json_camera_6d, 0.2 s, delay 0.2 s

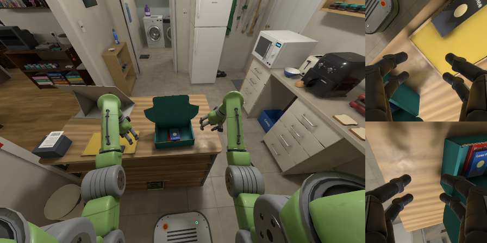R 149 29 728, -26 46 85, -96 -9 -25, 46, tips 19 -31 146, 18 31 147, -18 31 147, -18 -31 147. L -309 91 702, 0 66 75, -79 -46 40, 59, tips 18 38 147, 18 -37 147, -18 -38 146, -18 38 146. Base. Head -6 48. Camera 1545, 0 -67 -75
{"right": {"position": [0.149, 0.029, 0.728], "rotation": [0.044, 0.882, -0.470, -0.964, -0.086, -0.251], "gripper": 0.046, "thumb": [0.019, -0.031, 0.146], "index": [0.018, 0.031, 0.147], "middle": [-0.018, 0.031, 0.147], "ring": [-0.018, -0.031, 0.147]}, "left": {"position": [-0.309, 0.091, 0.702], "rotation": [-0.611, 0.595, -0.522, -0.792, -0.458, 0.404], "gripper": 0.059, "thumb": [0.018, 0.038, 0.147], "index": [0.018, -0.037, 0.147], "middle": [-0.018, -0.038, 0.146], "ring": [-0.018, 0.038, 0.146]}, "base": [0.000, 0.000, 0.000], "head": [-0.100, 0.841]}

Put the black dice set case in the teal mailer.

{"right": {"position": [0.148, 0.029, 0.728], "rotation": [0.044, 0.882, -0.470, -0.964, -0.086, -0.250], "gripper": 0.046, "thumb": [0.019, -0.031, 0.146], "index": [0.018, 0.032, 0.147], "middle": [-0.018, 0.031, 0.147], "ring": [-0.018, -0.031, 0.146]}, "left": {"position": [-0.343, 0.104, 0.701], "rotation": [-0.819, 0.430, -0.381, -0.574, -0.614, 0.541], "gripper": 0.059, "thumb": [0.018, 0.038, 0.147], "index": [0.018, -0.038, 0.147], "middle": [-0.018, -0.038, 0.146], "ring": [-0.018, 0.038, 0.146]}, "base": [0.000, 0.000, 0.000], "head": [-0.102, 0.841]}
